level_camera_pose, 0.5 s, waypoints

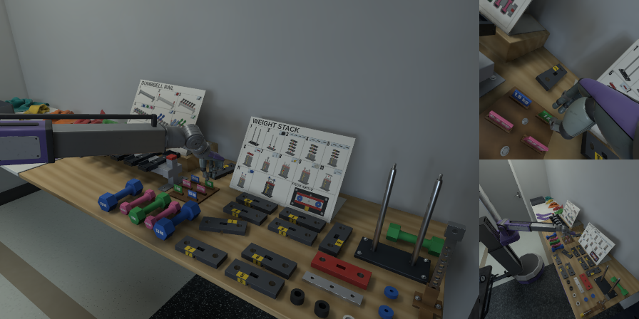R -104 567 1092, 0 100 0, 54 0 84, 15, tips 15 32 122, 24 63 123, 6 62 123, -8 31 78, -18 32 70. Base. Camera 630, 1 41 91, 100 -2 0
R474642523500600500554500584015t500500500i500500500m500500500r500500500l500500500 B500500500

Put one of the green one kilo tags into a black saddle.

R473647523500600500554500584001t500509500i500496499m500490500l500501500
